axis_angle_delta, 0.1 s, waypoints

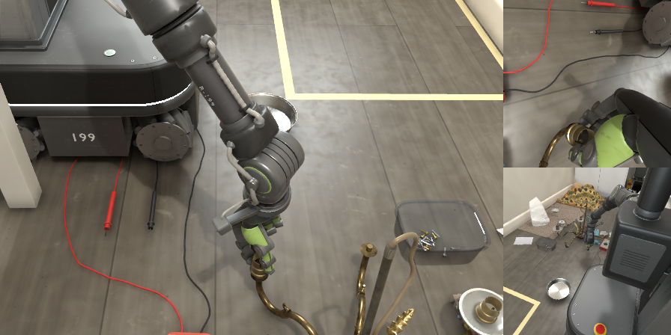R 328 -497 100, 31 -40 -86, -41 77 -50, 28, tips 17 28 113, 26 74 114, 7 70 114, -12 48 55, -26 46 51. Camera 267 -943 756, 6 70 -71, 100 -5 4

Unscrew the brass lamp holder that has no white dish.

position: -0.1 0.0 -0.1; rotation: -0.94 -0.02 -0.33 0.4; gripper: 3.2; thumb: 0.0 -0.2 -0.1; index: 0.0 0.3 0.0; middle: 0.0 0.3 0.0; ring: 0.0 0.0 0.0; little: 0.0 -0.1 0.0
